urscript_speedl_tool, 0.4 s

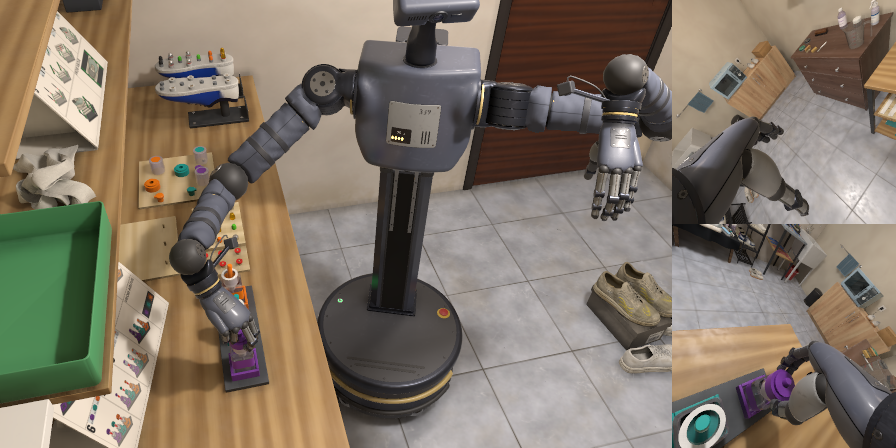R -202 1052 779, 0 100 0, 79 0 -61, 39, tips 13 19 124, 24 73 125, 7 74 125, -10 43 56, -22 42 51. L 500 713 867, 0 100 0, 15 0 99, 96, tips 15 12 123, 21 -106 124, 4 -106 125, -13 -107 122, -28 -104 102. Base. Camera 1184, 1 68 74, 100 -1 0

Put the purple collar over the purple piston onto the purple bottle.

speedl(in_tool([0.000, 0.000, 0.000, 0.00, 0.00, 0.14]), a=5) # right
rq_move(189) # right
set_thumb([0.003, 0.000, 0.000]) # right
set_index([0.000, 0.000, 0.000]) # right
set_middle([0.000, 0.000, 0.000]) # right
set_ring([0.000, 0.000, 0.000]) # right
set_little([0.000, 0.000, 0.000]) # right
speedl(in_tool([0.000, 0.000, 0.000, 0.00, 0.00, 0.00]), a=5) # left
rq_move(0) # left
set_thumb([0.000, 0.000, 0.000]) # left
set_index([0.000, 0.000, 0.000]) # left
set_middle([0.000, 0.000, 0.000]) # left
set_ring([0.000, 0.000, 0.000]) # left
set_little([0.000, 0.000, 0.000]) # left
set_base([0.000, 0.000, 0.000])
